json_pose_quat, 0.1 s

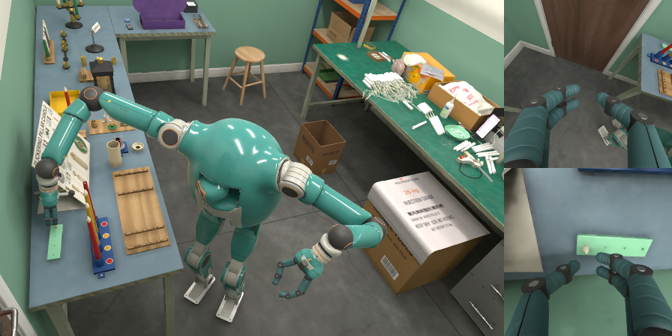R 417 -554 74, 18 -3 -98, 66 75 9, 23, tips 0 -20 145, 12 20 146, -12 19 147. L 387 339 277, 53 -44 -73, -51 -85 14, 24, tips 0 21 145, 12 -20 146, -12 -20 146. Base. Camera 989 353 1260, -71 -20 -67, -40 91 14
{"right": {"position": [0.417, -0.554, 0.074], "rotation": [0.089, 0.355, 0.930, 0.016], "gripper": 0.023, "thumb": [0.000, -0.020, 0.145], "index": [0.012, 0.020, 0.146], "middle": [-0.012, 0.019, 0.147]}, "left": {"position": [0.387, 0.339, 0.277], "rotation": [0.161, 0.902, -0.222, 0.333], "gripper": 0.024, "thumb": [0.000, 0.021, 0.145], "index": [0.012, -0.020, 0.146], "middle": [-0.012, -0.020, 0.146]}, "base": [0.000, 0.000, 0.000]}

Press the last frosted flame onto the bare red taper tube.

{"right": {"position": [0.417, -0.556, 0.057], "rotation": [0.088, 0.355, 0.930, 0.014], "thumb": [0.000, -0.021, 0.145], "index": [0.012, 0.019, 0.146]}, "left": {"position": [0.387, 0.338, 0.277]}}
